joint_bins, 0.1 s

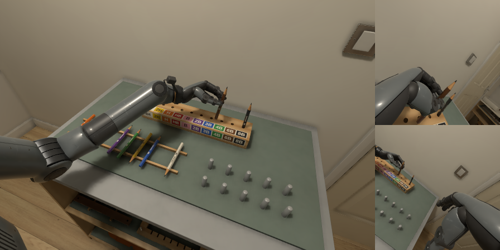R joints 51 92 -31 119 92 -66 22, 565 -279 332, 0 0 -100, 92 38 0, 96, tips 17 -13 122, 29 106 123, 6 107 125, -18 107 121. L joints 21 22 -6 91 70 -36 33, 707 136 163, 26 -93 -26, -97 -23 -11, 6, tips 17 -36 123, 25 -59 125, 6 -57 125, -14 -43 56. Torso joints 643. Base. Camera 209 -131 562, 56 46 -69, 66 -75 4

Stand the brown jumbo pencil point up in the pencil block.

128 128 128 128 128 128 128 255 128 128 128 128 128 128 128 128 128 128 128 128 133 120 127 121 118 133 138 0 128 128 128 128 128 128 128 128 128 128 128 128 128 128 128 128
